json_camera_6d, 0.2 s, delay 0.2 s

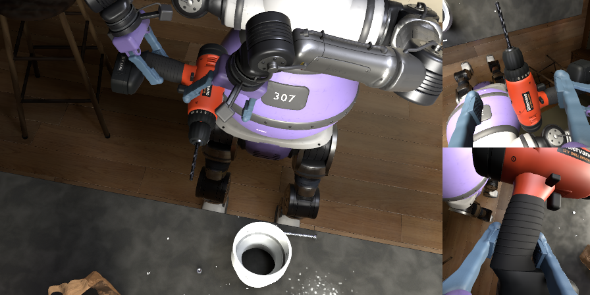R -133 -168 1041, 41 59 70, -21 81 -55, 41. L -5 -80 898, -36 34 87, -92 -28 -27, 100. Camera 1104, 6 -55 -83
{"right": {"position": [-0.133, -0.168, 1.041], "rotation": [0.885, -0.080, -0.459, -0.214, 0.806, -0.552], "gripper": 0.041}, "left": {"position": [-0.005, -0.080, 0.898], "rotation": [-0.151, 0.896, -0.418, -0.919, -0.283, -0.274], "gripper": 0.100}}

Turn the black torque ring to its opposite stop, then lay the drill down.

{"right": {"position": [-0.133, -0.170, 1.038], "rotation": [0.873, -0.104, -0.476, -0.213, 0.796, -0.566], "gripper": 0.001}, "left": {"position": [-0.023, -0.060, 0.940], "rotation": [-0.180, 0.910, -0.374, -0.918, -0.292, -0.269], "gripper": 0.100}}
